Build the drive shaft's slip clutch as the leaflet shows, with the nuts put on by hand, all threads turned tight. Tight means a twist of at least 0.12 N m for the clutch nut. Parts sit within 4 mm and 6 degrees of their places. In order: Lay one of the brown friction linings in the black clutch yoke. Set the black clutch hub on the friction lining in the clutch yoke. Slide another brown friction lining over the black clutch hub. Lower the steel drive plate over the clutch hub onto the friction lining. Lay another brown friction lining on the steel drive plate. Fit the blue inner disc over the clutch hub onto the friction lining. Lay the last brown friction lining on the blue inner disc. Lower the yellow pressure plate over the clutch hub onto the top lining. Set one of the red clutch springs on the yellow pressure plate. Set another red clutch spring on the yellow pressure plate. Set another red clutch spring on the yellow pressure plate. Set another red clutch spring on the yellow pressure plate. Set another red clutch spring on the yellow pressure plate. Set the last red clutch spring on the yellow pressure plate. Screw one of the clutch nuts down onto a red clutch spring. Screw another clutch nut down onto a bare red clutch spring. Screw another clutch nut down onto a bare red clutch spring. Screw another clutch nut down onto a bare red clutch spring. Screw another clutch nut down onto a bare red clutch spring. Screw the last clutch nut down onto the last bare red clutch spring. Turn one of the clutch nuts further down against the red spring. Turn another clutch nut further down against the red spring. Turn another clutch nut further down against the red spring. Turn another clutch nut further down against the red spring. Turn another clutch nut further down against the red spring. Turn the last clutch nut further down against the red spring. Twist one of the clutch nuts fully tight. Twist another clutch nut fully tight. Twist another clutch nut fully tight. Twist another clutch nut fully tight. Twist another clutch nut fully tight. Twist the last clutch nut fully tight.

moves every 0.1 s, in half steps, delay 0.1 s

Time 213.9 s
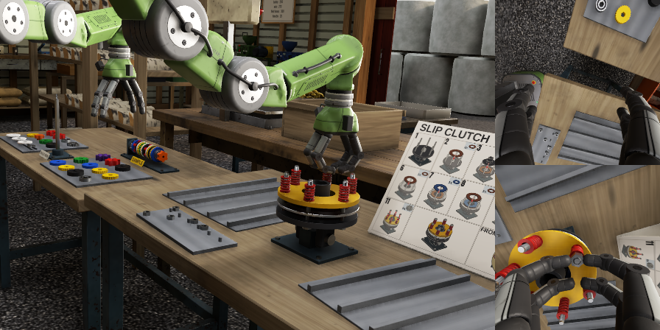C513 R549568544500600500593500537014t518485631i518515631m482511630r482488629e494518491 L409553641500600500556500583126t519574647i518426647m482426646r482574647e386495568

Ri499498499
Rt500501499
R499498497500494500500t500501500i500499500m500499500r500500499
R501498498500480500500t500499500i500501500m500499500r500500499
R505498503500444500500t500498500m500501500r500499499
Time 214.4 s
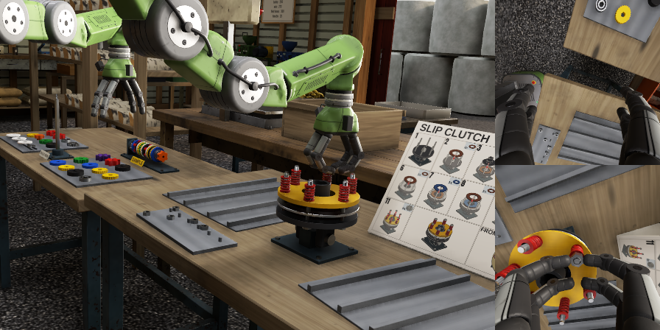C513 R550568544500600500592500540015t518484631i518515631m482512630r482488630e494517491 L409554641500600500556500583126t519574647i518426647m482426646r482574647e386495568

R510500506500410500500t500498500i500502500m500503500r500498500
R510498510501394498500t500497500i500503500m500504500r500497500
R507498511501390498500t500496500i500504500m500505500r500496500
R504496514500388500500t500497500m500503500
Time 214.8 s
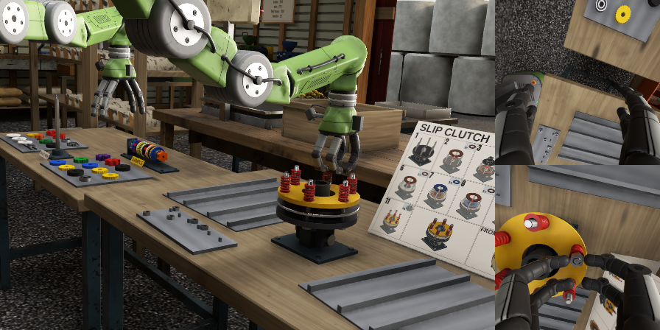C513 R552568546500600500547500588020t518481631i518518631m482514630r482486629e496514493 L409554641500600500556500583126t519574647i518426647m482426646r482574647e386495568

R501496514500388500500t500499500m500504501r500496501
R497498514500390500500
R492498514500390500500m500503500
R491496511501390498500
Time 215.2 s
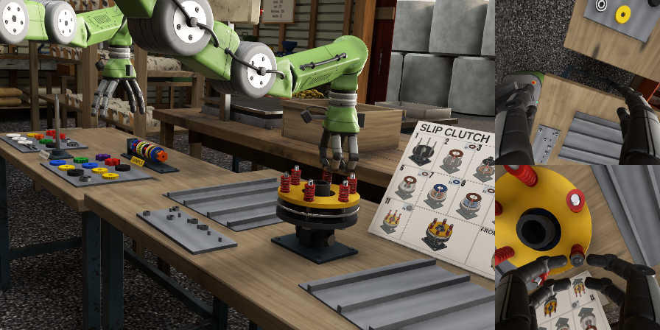C513 R552568550499600500467500594024t518480631i518520631m482518631r482482630e497510496 L409554641500600500556500583126t519574647i518426647m482426646r482574647e386495568

R488498509501390498500m500501500r500499501
R484498507500388500500
R483498506500388500500
R483498502500390500500
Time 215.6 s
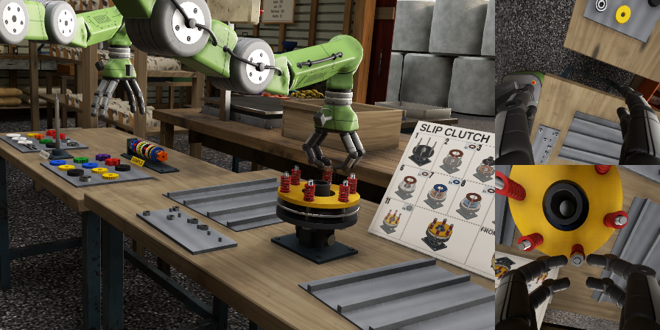C513 R550568553500600500408500539024t518480631i518520631m482520631r482481631e495509497 L409554641500600500556500583126t519574647i518426647m482426646r482574647e386495568

R481498496500390500500
R481498494500390500500
R482498492500390500500
R485498489500390500500
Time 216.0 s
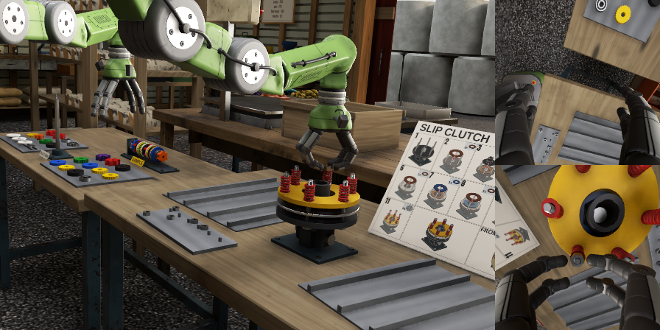C513 R546568552500600500409500458024t518480631i518520631m482520631r482481631e492510495 L409554641500600500556500583126t519574647i518426647m482426646r482574647e386495568

R487500486500390500500
R489500482500390500500
R492498482500388500500
R495498481500390500500
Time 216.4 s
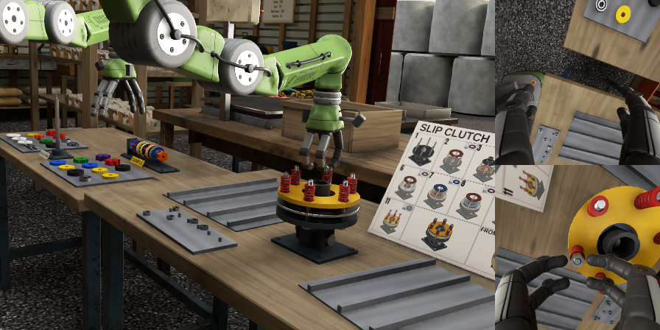C513 R544568550500600500469500405024t518480631i518520631m482520631r482481631e490510493 L409554641500600500556500583126t519574647i518426647m482426646r482574647e386495568

R499498481500390500500
R504498481500390500500
R505498482500390500500
R509500484500390500500
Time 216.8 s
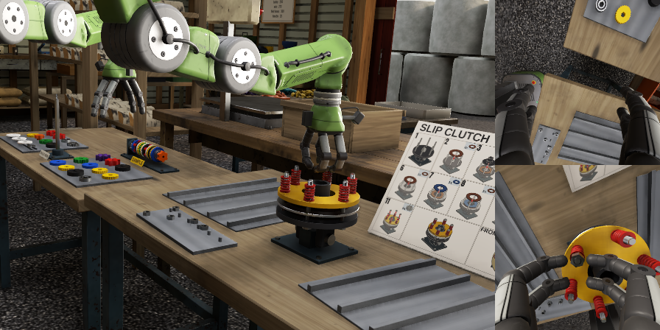C513 R544568546500600500549500413024t518480631i518520631m482520631r482481631e490509490 L409554641500600500556500583126t519574647i518426647m482426646r482574647e386495568

R510498487500396500500
R507498492500434500500
R500498496500476500500
R499498497
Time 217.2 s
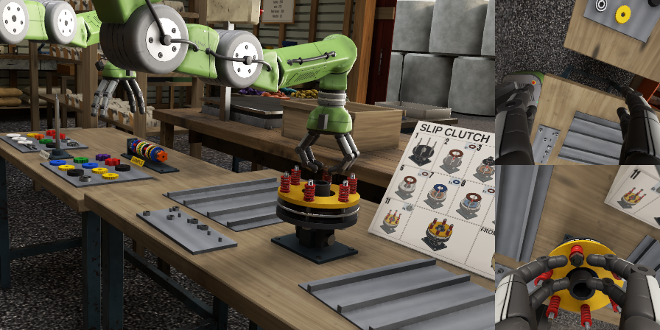C513 R546568544500600500590500456024t518480631i518520631m482520631r482481631e490507490 L409553641500600500556500583126t519574647i518426647m482426646r482574647e386495568

hold
Rt500503500i500497500m500497500r500503500
R498498499500502500500t500506500i500494500m500495500r500505500
R498498499500504500500m500495500
R497498498500508500500t500500499i500499499m500499499r500501499
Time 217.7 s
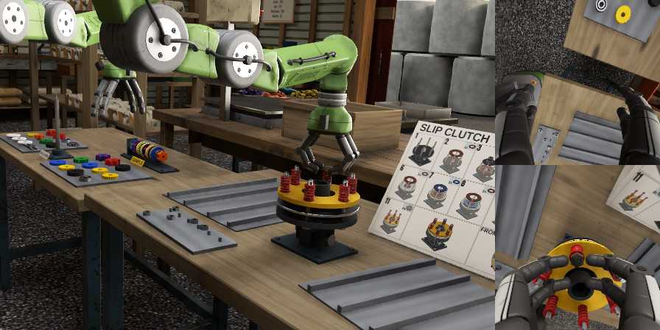C513 R546568544500600500590500456017t518484631i518517631m482517631r482484631e490507490 L409554641500600500556500583126t519574647i518426647m482426646r482574647e386495568

R497496498500518500500t500503497i500493496m500493496r500508496
R492498502502552501500t500508494i500485491m500486492r500515491
R489498507502590501500t500512493i500481488m500481489r500519488
R487498511500608500500t500510494i500484490m500488493r500512493
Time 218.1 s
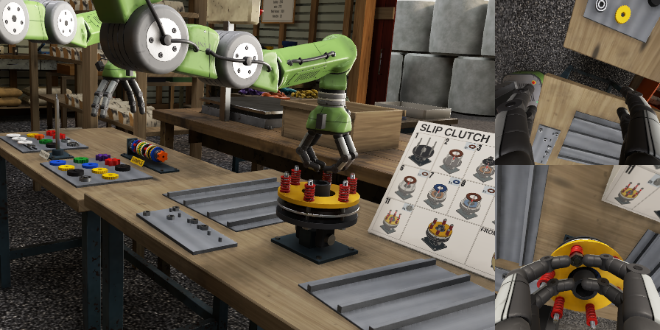C513 R545568545499600501573501432012t518485629i518514629m482507626r482494626e490508490 L409554641500600500556500583126t519574647i518426647m482426646r482574647e386495568

R490498513498610499500t501510496i500485492m500493498r500506498
R494498515500610500500t501508497i500488494m500496499r500504500
R498498515500610500500t501505498i500491496m500499500r500501501
R501498514500612500500t500503498i500493497m500501501r500499501
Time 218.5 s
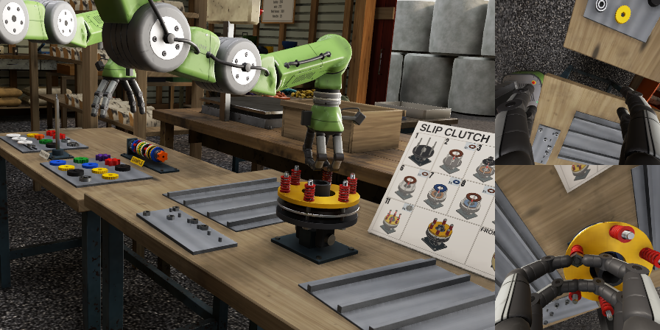C513 R543568548500600500500500400012t519486630i518514630m482506627r482495626e490510492 L409553641500600500556500583126t519574647i518426647m482426646r482574647e386495568

R504498514500612500500t500502499i500495498m500502501r500497502
R507500511500610500500i500496499m500503502r500496502
R510500510500610500500t500501500i500497499m500503502r500496502
R512500507500610500500m500503502
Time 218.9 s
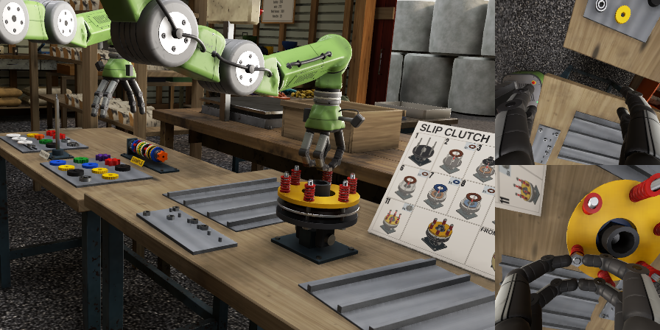C513 R545568552500600500426500433013t519486630i518514631m482509628r482491628e492510495 L409554641500600500556500583126t519574647i518426647m482426646r482574647e386495568

R514498503500610500500i500497499m500503501r500498501
R516500500500612500500t500501500i500498499r500498501
R515500497501612498500
R516498493501610498500t500501500
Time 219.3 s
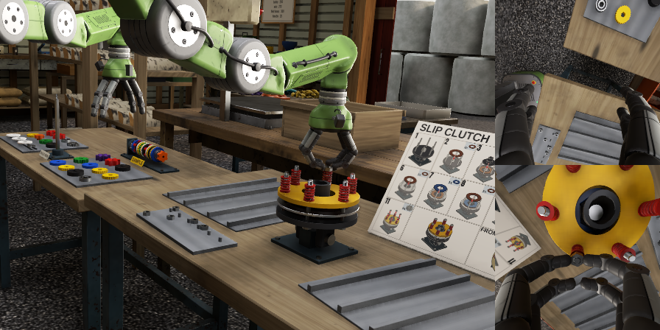C513 R548568553500600500400500509014t519485630i518515631m482512630r482489630e495510497 L409554641500600500556500583126t519574647i518426647m482426646r482574647e386495568

R513498489502610501500m500501501
R511500485502610501500
R509500484500610500500
R505498482500610500500t500501500i500498500
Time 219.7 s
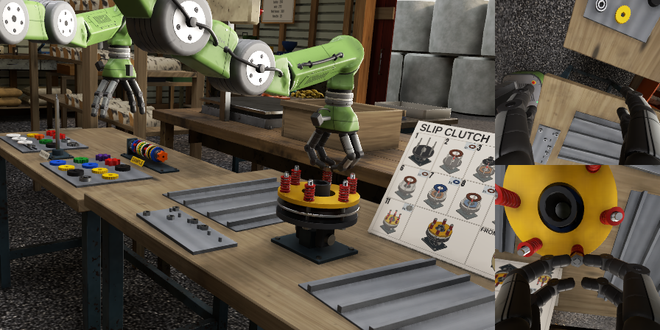C513 R551568551500600501439499579014t519485631i518515631m482513630r482488630e496511496 L409554641500600500556500583126t519574647i518426647m482426646r482574647e386495568

R504498481500612500500r500499501
R499500481500612500500
R496500482500610500500
R492500482500610500500
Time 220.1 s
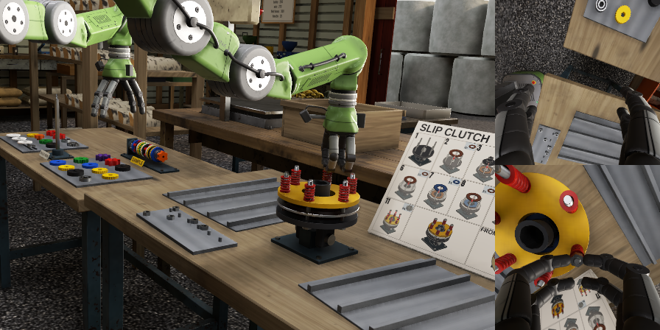C513 R552568548500600500518500598014t519484631i518515631m482513630r482488631e496514494 L409554641500600500556500583126t519574647i518426647m482426646r482574647e386495568

R489500482500610500500
R486500485500610500500
R486498488500604500500
R491498492502566501500
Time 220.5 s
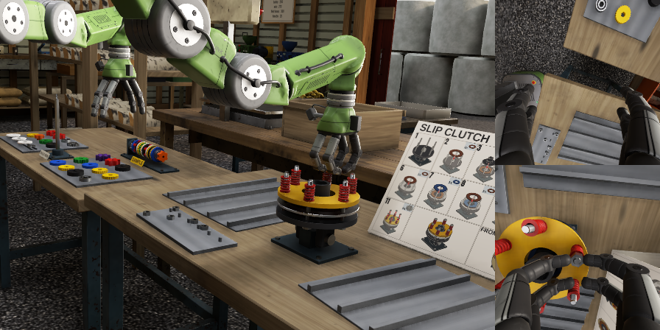C513 R550568545500600500584500554014t519485631i518515631m482513630r482487631e494518491 L409554641500600500556500583126t519574647i518426647m482426646r482574647e386495568

hold
hold
hold
Rt500501500i500499500
R499498497500498500500t500501500i500499500
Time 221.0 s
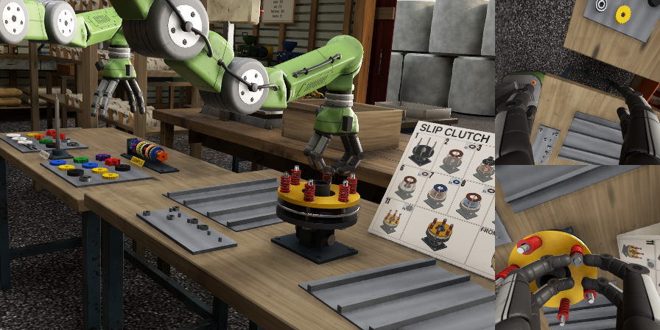C513 R549568544500600501593500537014t519484631i518515631m482513630r482487631e494518491 L409554641500600500556500583126t519574647i518426647m482426646r482574647e386495568

R499498497500494500500t500499500i500501500m500501500r500499500
R499496497500488500500t500498500i500502500m500502500r500498500
R503492499500464500500t500497500i500503500m500503500r500497500
R505484503500444500500t500497500i500503500m500504500r500496500
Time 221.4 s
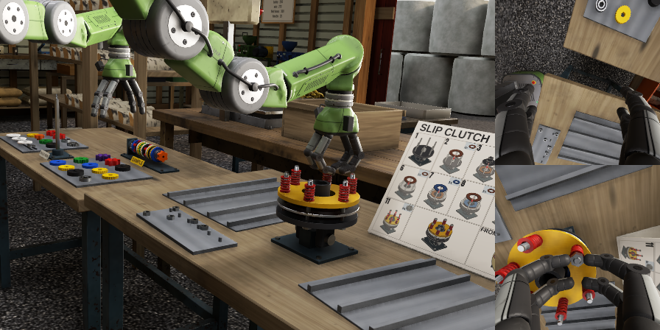C513 R550568544500600501590500544018t519483631i518517632m482514631r482486631e494517491 L409554641500600500556500583126t519574647i518426647m482426646r482574647e386495568

R498464503500454500500t500495499i500505499m500507500r500493500
R483448502500468500500t500497499
R449458508500452500500
R418480515498426499500i500501500r500498500
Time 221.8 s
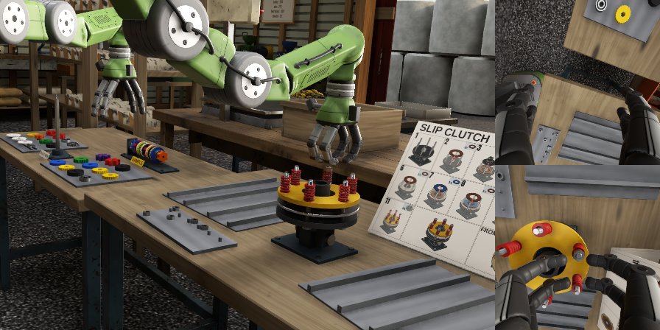C513 R548560546500600501570499572027t519478631i518521631m482520631r482480631e492516492 L409554641500600500556500583126t519574647i518426647m482426646r482574647e386495568

R402494518498414499500
R400500519500410500500
R400504519499410502500
R400508519499408502500
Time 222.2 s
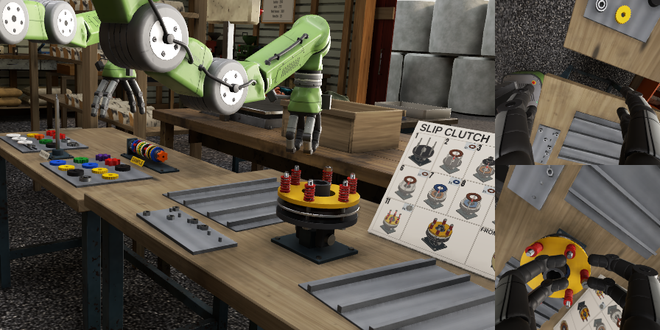C513 R527559550501600501513499599027t519478630i518522631m482521631r482479631e480520491 L409554641500600499556500583126t519574647i518426647m482426646r482574647e386495568

R402514518500408500500
R402522518500410500500
R402532518499410502500e455506490 Le502500504
R402542518499410502500
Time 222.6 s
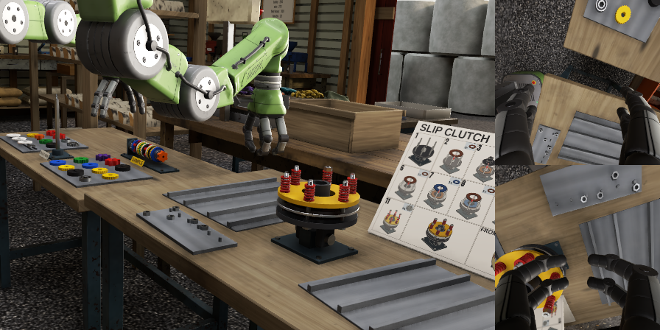C513 R506563554501600501447500585027t519478630i518522631m482521631r482479631e469523488 L409554641500600500556500583126t519574647i518426647m482426646r482574647e386495568

R405546517500412500500
R405548517500410500500
R404548519500410500500
R404548519502410501500
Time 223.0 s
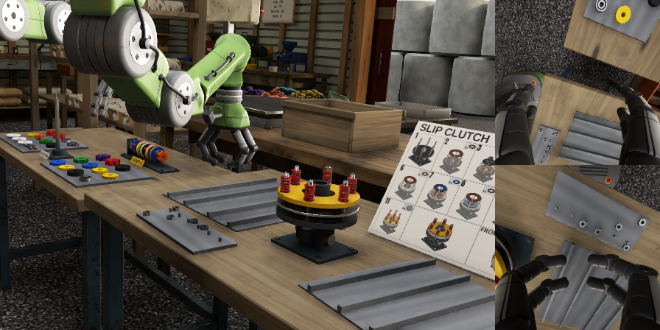C513 R485573558501600500405501532027t519478630i518522631m482521631r482479631e460526486 L409554642500600500556500583126t519574647i518426647m482426646r482574647e386495568

R404546519502412501500
R405548517500412500500
R403548516500410500500
R405546517502410501500
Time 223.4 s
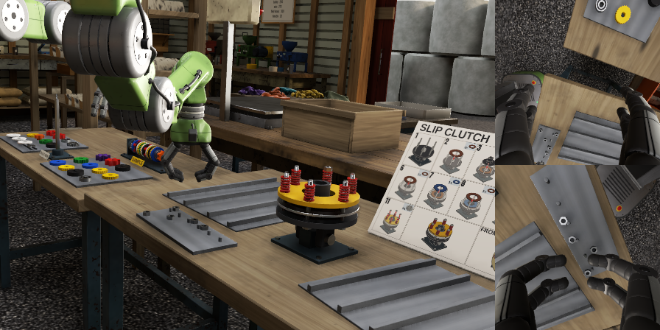C513 R464584563501600500406501466027t519478630i518522631m482521631r482479631e452529486 L409554642500600500556500583126t519574647i518426647m482426646r482574647e386495568

R406546520502412501500
R408546519502414501500
R429542512502432501500
R452536507502454501500
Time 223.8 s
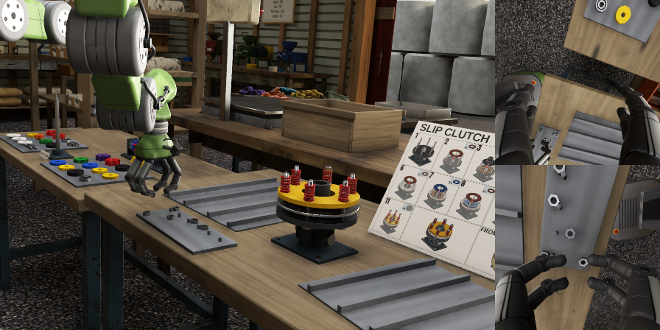C513 R444595567501600500446500416027t519478630i518522631m482521631r482479631e446529489 L409554642500600500556500583126t519574647i518426647m482426646r482574647e386495568

R476520502501478503500
R493504501
R502500497502500501500
hold
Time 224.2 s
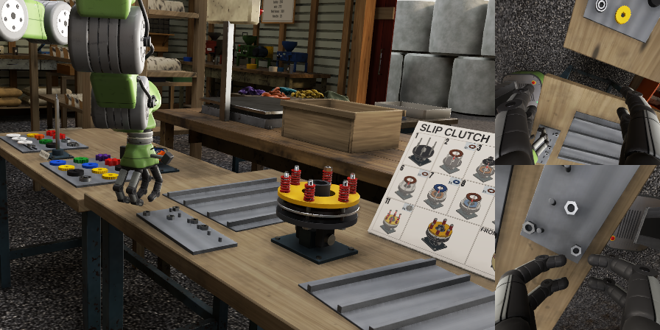C513 R439599568500600500459500409027t519478630i518522631m482521631r482479631e445529490 L409554642500600500556500583126t519574647i518426647m482426646r482574647e386495568

hold
hold
hold
R501498498
R503498499
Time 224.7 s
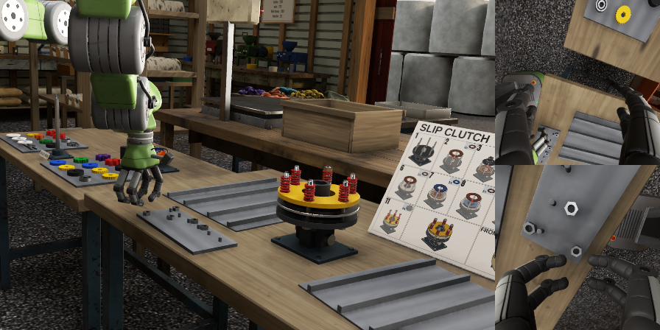C513 R439598568500600500459500409027t519478630i518522631m482521631r482479631e445529490 L409554642500600499556500583126t519574647i518426647m482426646r482574647e386495568

R504498498
hold
hold
hold
R501516498
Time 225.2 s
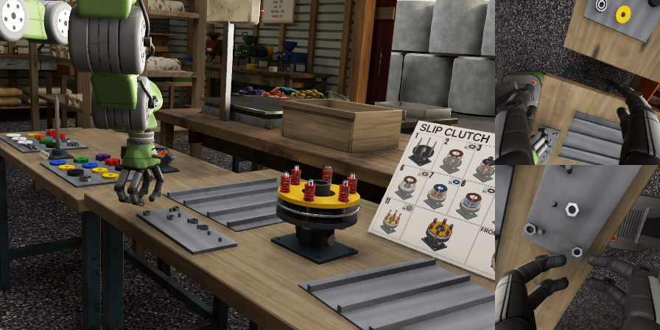C513 R439598568500600500459500409027t519478630i518522631m482521631r482479631e445529490 L409554642500600500556500583126t519574647i518426647m482426646r482574647e386495568

R504534498498502499500
R504536498
R502526497
R501514498
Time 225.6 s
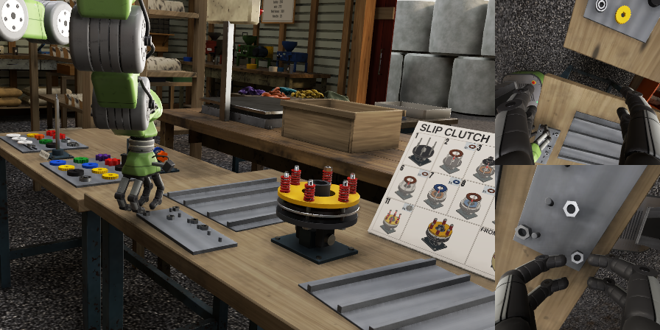C513 R440605568500600499458499409027t519478630i518522631m482521631r482479631e445529492 L409554642500600500556500583126t519574647i518426647m482426646r482574647e386495568

hold
hold
hold
Rt500503500i500497500m500497500r500503500
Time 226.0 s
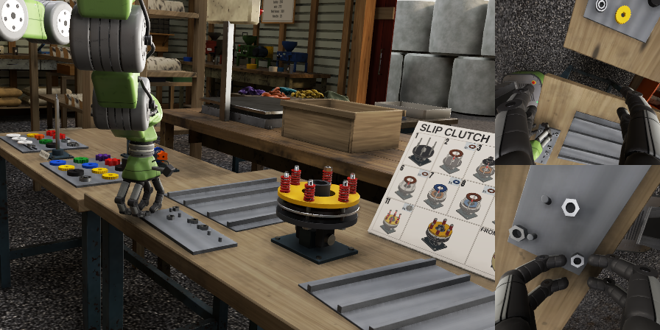C513 R440606568500600500458500409027t519479630i518522630m482521631r482479631e445529492 L409553641500600500556500583126t519574647i518426647m482426646r482574647e386495568

Rt500505500i500495500m500495500r500505500
Rr500505500
R500500496t500504500i500495500m500495500r500505500
Ri500495501
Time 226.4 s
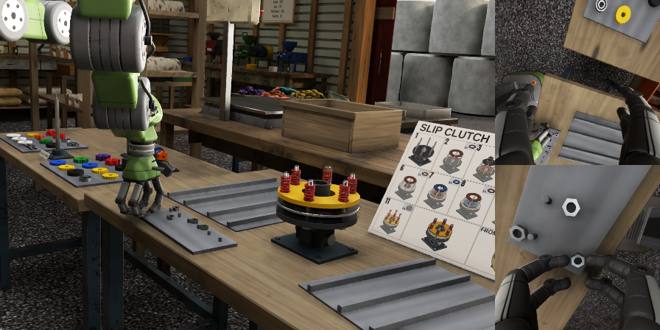C513 R440606568500600500458500409018t519483630i518518630m482517631r482484631e445529492 L409554642500600499556500583126t519574647i518426647m482426646r482574647e386495568

hold
Rt500501499i500495498m500495498r500505498
Rt500508495i500485491m500485491r500516491
Rt500510493i500483489m500483489r500518489
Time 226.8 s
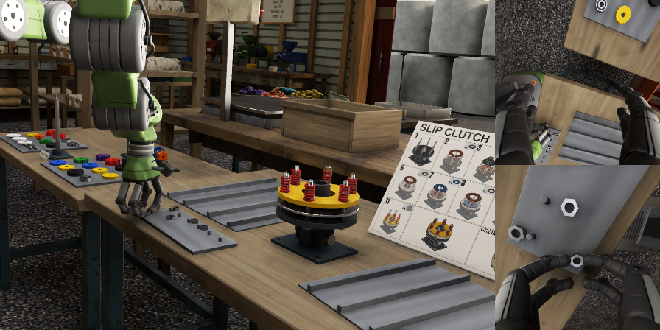C513 R440606568500600500459500409013t519485630i518513629m482510628r482490628e445529492 L409554641500600500556500583126t519574647i518426647m482426646r482574647e386495568

Rt500506497i500491495m500493496r500507496
Rt499503500i500495499m500500502r500499502
Rt499500501i500499501m500505504r500495504
Ri500500501
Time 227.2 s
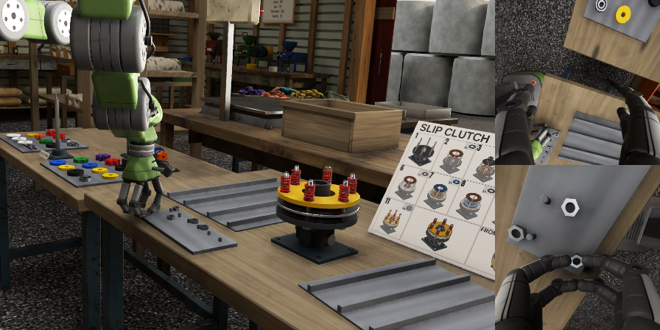C513 R440606568500600500458500409013t518485630i518514630m482507628r482493628e445529492 L409554642500600500556500583126t519574647i518426647m482426646r482574647e386495568

R502496497t500501500i500498500m500503502
R506472494t500503499i500497499m500499500r500501500
R513446489500496500500i500496498r500502499
R537436475500484500500t500504499i500494498m500497499r500503499
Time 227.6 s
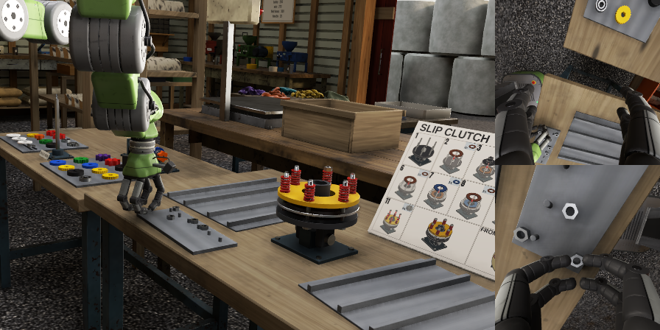C513 R441600567500600500460500409013t518485630i518514631m482509629r482491629e446529490 L409554642500600499556500583126t519574647i518426647m482426646r482574647e386495568

R564442456500472500500
R577448445500466500500
R584450442500466500500
R586452441498466499500
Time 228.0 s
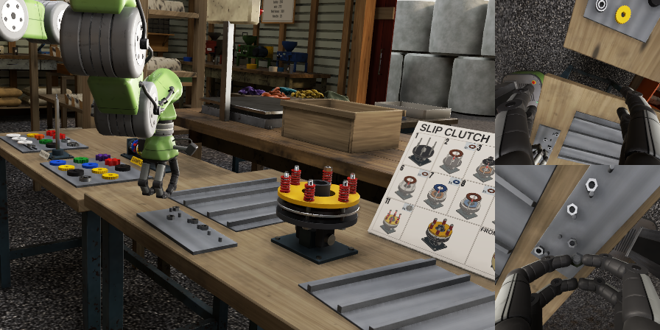C513 R457589557500600501481501402013t518485631i518514631m482508629r482493629e451530479 L409553641500600499556500583126t519574647i518426647m482426646r482574647e386495568

R585454443498464499500
R584454445498464499500
R585454443498464499500
R584454442498464499500
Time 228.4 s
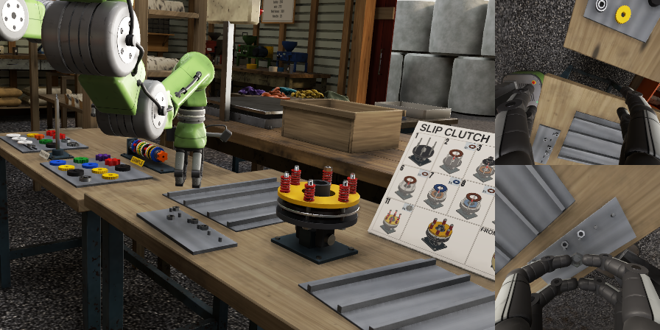C513 R475579545500600501507501400013t518485631i518514631m482508629r482493629e455528471 L409554642500600499556500583126t519574647i518426647m482426646r482574647e386495568

R584454442498464499500
R585454443498464499500
R586454441498464499500
R586456441498464499500
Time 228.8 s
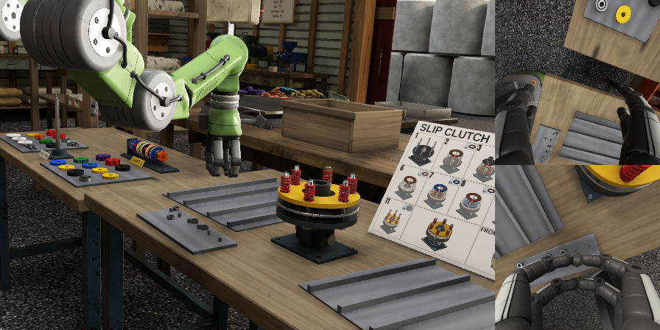C513 R493569533500600501533501406013t518485631i518514631m482508629r482493629e458522466 L409554641500600499556500583126t519574647i518426647m482426646r482574647e386495568

R588460442498464499500
R589468440498464499500
R590476439498462499500
R590486439499462497500
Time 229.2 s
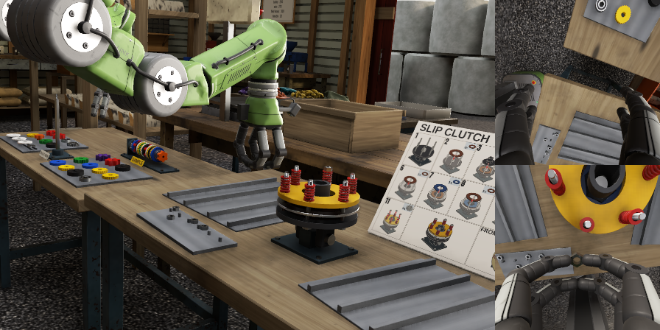C513 R513562521499600500558501418013t518485631i518514631m482508629r482493629e462516465 L409554641500600500556500583126t519574647i518426647m482426646r482574647e386495568

R589494440499462497500
R575498449498468499500
R558498459500476500500
R530500476501486498500
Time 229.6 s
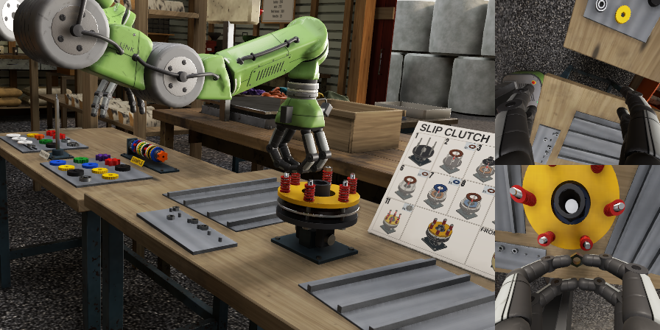C513 R529561511499600501575501434013t518485631i518514631m482508629r482493629e469513464 L409553641500600500556500583126t519574647i518426647m482426646r482574647e386495568

Rt500504498i499495498
R498498499i499495498
Ri499495498
Ri499494498
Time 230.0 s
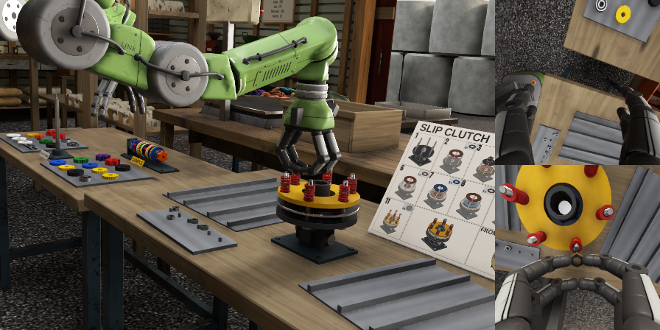C513 R530561510500600501577500436013t518485631i518514631m482508629r482493629e469513464 L409553641500600500556500583126t519574647i518426647m482426646r482574647e386495568

Ri498494497
R499500497i498494497
Ri498494497
Ri498495497
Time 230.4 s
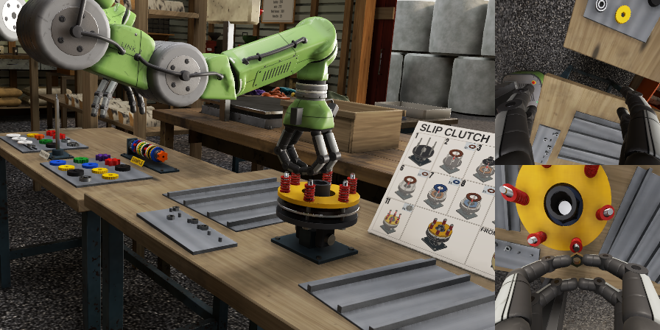C513 R530561510500600501577500436013t518485631i518514631m482508629r482493629e469513464 L409554641500600500556500583126t519574647i518426647m482426646r482574647e386495568

Ri498495497
Ri498495498
R497500498i498495498
Ri498495498
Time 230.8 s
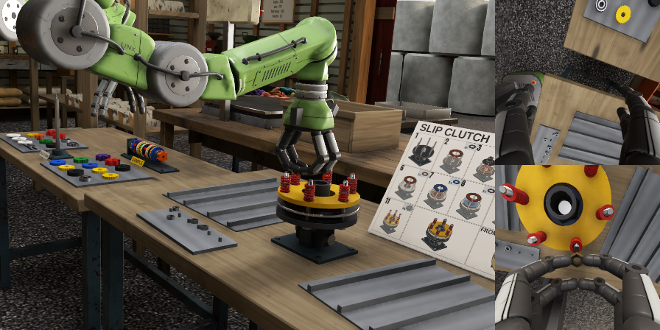C513 R530561510500600501577500436013t518485631i518514631m482508629r482493629e469513464 L409554641500600500556500583126t519574647i518426647m482426646r482574647e386495568

Ri498494497
Ri498494497
Ri498494498
R500502500i498494498
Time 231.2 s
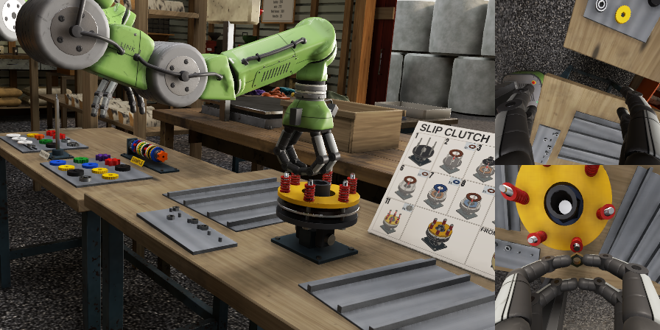C513 R530562510500600501577500436013t518485631i518514631m482508629r482493629e469513464 L409554641500600500556500583126t519574647i518426647m482426646r482574647e386495568

R504508505i498494498
R506510506497500501500i498494497
R504508505i498494497
R502508504i498494497
